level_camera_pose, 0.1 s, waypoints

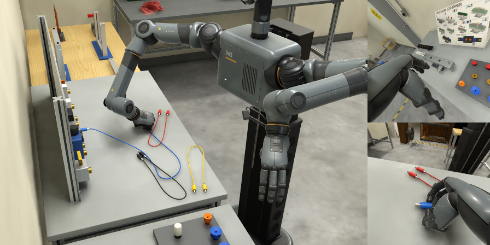R -168 1075 1638, -17 88 45, 98 9 19, 3, tips 18 31 107, 25 57 108, 6 44 74, -13 40 66. L 240 772 896, 0 100 0, 13 0 99, 96, tips 17 13 122, 29 -106 123, 6 -107 125, -18 -107 121. Base. Camera 1075, 1 54 84, 100 -2 0
R458769659483588545598509519003t500500500i500500500m500500500r500500500 L560693474500600500513500599096t500500500i500500500m500500500r500500500 B500500500

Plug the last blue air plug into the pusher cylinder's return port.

R458765660484587546598508519000t501508497i499492497m500500496r500500496 L560693474500600501515499599096 B500500501
